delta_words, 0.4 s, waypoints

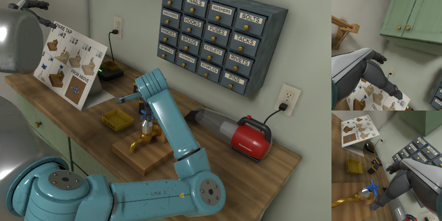R -2 479 766, 9 94 32, -7 -31 95, 96, tips 15 -12 123, 24 105 124, 6 106 125. L -385 305 1013, 77 28 57, 47 35 -81, 96, tips 15 12 123, 21 -106 124, 4 -106 125. Base. Camera 713, 6 55 84, 99 -11 0

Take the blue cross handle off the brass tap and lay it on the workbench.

R left 1 down 20 away 15 tipnear 12 tipleft 3 close 24t500515502i500481501m500483500 L right 0 B499500500
